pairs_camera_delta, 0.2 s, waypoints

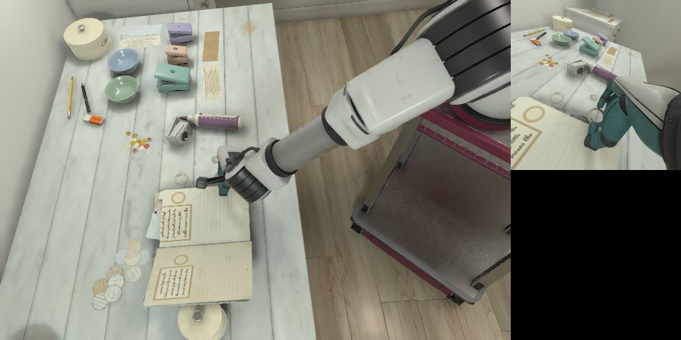R -82 20 863, -24 51 83, -8 -86 50, 20, tips 17 21 107, 17 69 108, 6 44 72, -10 40 64. Camera 1552, -7 -50 -86

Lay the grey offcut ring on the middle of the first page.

position x=-17 y=+36 z=-17 rotation rx=-0.4 ry=-2.8 rz=-3.6 grip=-1 thumb thumb_x=-1 thumb_y=+0 thumb_z=+0 index index_x=+0 index_y=-1 index_z=+0 middle middle_x=+0 middle_y=+0 middle_z=+0 ring ring_x=+0 ring_y=+0 ring_z=+1
